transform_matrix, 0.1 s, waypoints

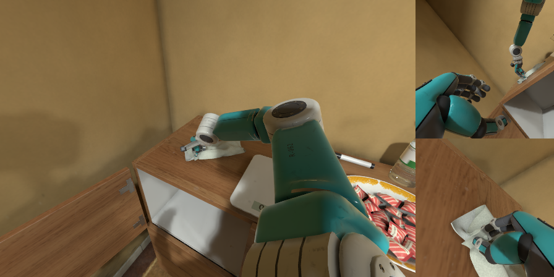R 359 -457 816, 3 -2 -100, 81 -59 4, 0, tips 11 31 80, 13 40 83, 3 37 82, -9 33 80, -18 34 72. L 290 -9 860, 8 -82 -56, -27 52 -81, 34, tips 10 -9 82, 14 -53 83, 2 -53 83, -8 -54 80, -18 -55 72. Head -60 33. Camera 99 -79 1178, 42 -73 -55, -87 -50 0
right matrix: 0.587 0.809 0.029 0.359 0.810 -0.586 -0.023 -0.457 -0.002 0.037 -0.999 0.816; gripper: 0.000; thumb: 0.011 0.031 0.080; index: 0.013 0.040 0.083; middle: 0.003 0.037 0.082; ring: -0.009 0.033 0.080; little: -0.018 0.034 0.072
left matrix: -0.961 -0.265 0.085 0.290 -0.217 0.524 -0.824 -0.009 0.174 -0.809 -0.561 0.860; gripper: 0.034; thumb: 0.010 -0.009 0.082; index: 0.014 -0.053 0.083; middle: 0.002 -0.053 0.083; ring: -0.008 -0.054 0.080; little: -0.018 -0.055 0.072
head: -1.046 0.576

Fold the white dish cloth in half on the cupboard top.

right matrix: 0.587 0.809 0.029 0.359 0.810 -0.587 -0.023 -0.457 -0.001 0.037 -0.999 0.814; thumb: 0.010 0.025 0.081; index: 0.014 0.039 0.082; middle: 0.003 0.039 0.082; ring: -0.009 0.039 0.080; little: -0.018 0.040 0.072
left matrix: -0.958 -0.271 0.090 0.290 -0.224 0.517 -0.826 -0.009 0.177 -0.812 -0.556 0.860; ring: -0.008 -0.053 0.080
head: -1.044 0.586
